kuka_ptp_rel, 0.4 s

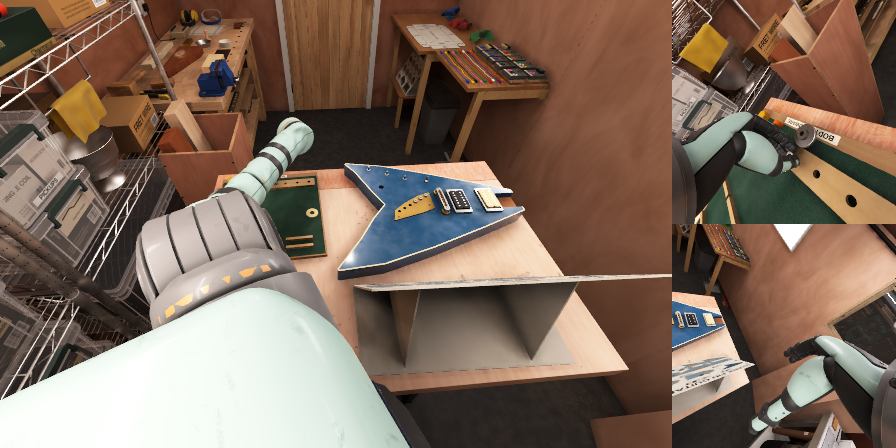R joints 147 41 -86 88 -103 109 -138, 340 38 574, 0 0 -100, 100 0 0, 81, tips 13 -10 103, 18 89 104, 3 90 105. L joints 1 52 26 63 48 -119 136, 199 752 31, 0 0 -100, 71 -70 0, 3, tips 14 -31 105, 20 -47 105, 5 -47 106. Torso joints 434. Base. Head 60 49. Camera 31 71 604, 32 57 -75, 87 -50 0

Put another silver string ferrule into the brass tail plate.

R: PTP_REL {A1 0.00, A2 0.05, A3 0.01, A4 0.06, A5 0.00, A6 -0.01, A7 0.01}
L: PTP_REL {A1 -0.01, A2 0.13, A3 1.17, A4 1.26, A5 0.72, A6 -2.20, A7 0.34}
L: GRIP(0.0)
L: SET_middle({middle_x 0.0, middle_y 0.9, middle_z 0.2})
